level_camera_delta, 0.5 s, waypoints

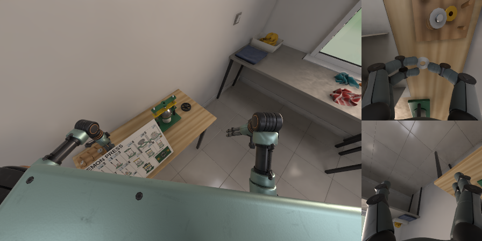R 332 577 281, 15 95 26, -98 12 13, 126, tips 0 -75 146, 12 74 147, -12 74 147. L -437 733 279, 0 100 1, -58 -1 81, 15, tips 0 20 130, 12 -15 131, -12 -11 130. Base. Camera 844, 0 84 54, 100 -1 0

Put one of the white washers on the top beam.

R506504504499500500500t500500500 L505499503499500500486t500496498i500505498m500500500 B520483498
